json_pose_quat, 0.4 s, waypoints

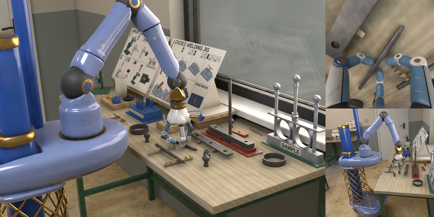R 440 2 7, 0 -1 -100, -98 -21 0, 30, tips 0 -23 132, 19 11 132, -20 12 132. Base. Camera -398 -1481 710, 44 84 -31, 88 -47 -5
{"arm": {"position": [0.440, 0.002, 0.007], "rotation": [0.005, 0.779, -0.627, 0.003], "gripper": 0.030, "thumb": [0.000, -0.023, 0.132], "index": [0.019, 0.011, 0.132], "middle": [-0.020, 0.012, 0.132]}, "base": [0.000, 0.000, 0.000]}

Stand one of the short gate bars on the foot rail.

{"arm": {"position": [0.440, 0.002, 0.002], "rotation": [0.003, 0.779, -0.627, 0.005], "gripper": 0.028, "thumb": [0.000, -0.021, 0.132], "index": [0.017, 0.010, 0.132], "middle": [-0.018, 0.010, 0.132]}}
